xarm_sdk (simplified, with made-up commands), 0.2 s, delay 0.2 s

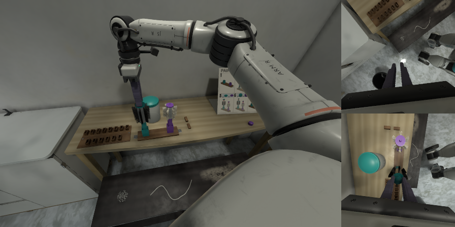R 568 -186 235, 0 0 -100, -87 50 0, 26. L 441 268 268, 6 -8 -100, -81 -59 0, 15. Base. Head -35 40. Camera 139 -49 525, 62 -44 -64, -58 -81 0
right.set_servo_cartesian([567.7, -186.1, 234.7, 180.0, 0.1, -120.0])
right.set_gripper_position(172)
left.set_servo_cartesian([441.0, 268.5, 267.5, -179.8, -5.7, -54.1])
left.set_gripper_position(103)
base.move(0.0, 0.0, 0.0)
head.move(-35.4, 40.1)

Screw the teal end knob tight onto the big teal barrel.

right.set_servo_cartesian([568.3, -185.3, 233.7, 180.0, 0.1, -120.0])
right.set_gripper_position(272)
left.set_servo_cartesian([441.2, 268.4, 267.5, -179.8, -5.7, -54.1])
